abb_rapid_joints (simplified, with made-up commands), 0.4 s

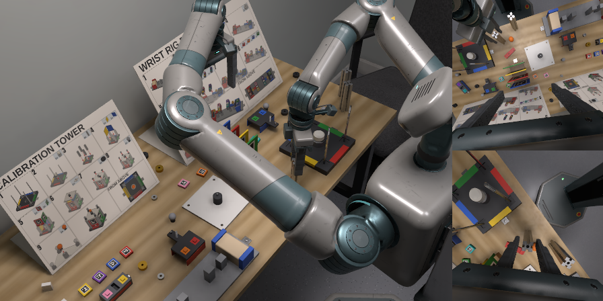R joints 113 17 -108 125 102 -69 51, 427 -19 103, 0 0 -100, -79 62 0, 44. L joints 118 21 -99 77 115 -97 57, 649 100 311, 0 0 -100, 0 100 0, 128. Torso joints 608. Base. Camera -248 848 1275, 53 -46 -71, -68 -73 -3
T_ROB_R: MoveAbsJ [112.8,17.2,-107.8,125.5,102.2,-69.1,50.7], v10, fine, tool0;
T_ROB_R: g_MoveTo 43.7;
T_ROB_L: MoveAbsJ [118.4,20.6,-98.7,77.4,115.4,-97.4,56.5], v10, fine, tool0;
T_ROB_L: g_MoveTo 128.0;
Set_torso [607.7];
Set_base [0.0,0.0,0.0];

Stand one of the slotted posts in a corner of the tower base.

T_ROB_R: MoveAbsJ [112.8,17.2,-107.8,125.2,102.4,-69.2,50.4], v10, fine, tool0;
T_ROB_R: g_MoveTo 0.0;
Set_base [-0.2,0.1,0.0];
